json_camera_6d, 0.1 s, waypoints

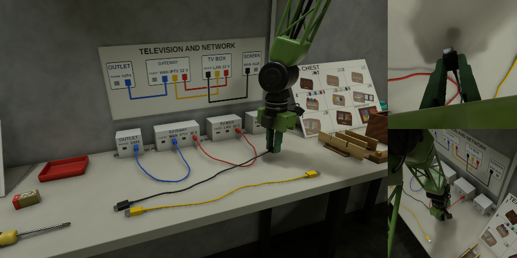R 259 73 698, 6 93 35, 46 29 -84, 20. Base. Camera 361, -6 -93 -35
{"arm": {"position": [0.259, 0.073, 0.698], "rotation": [0.888, -0.214, 0.407, 0.456, 0.287, -0.843], "gripper": 0.020}, "base": [0.000, 0.000, 0.000]}

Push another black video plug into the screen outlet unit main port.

{"arm": {"position": [0.287, 0.047, 0.733], "rotation": [0.612, -0.314, 0.726, 0.788, 0.171, -0.591], "gripper": 0.000}, "base": [0.000, 0.000, 0.000]}
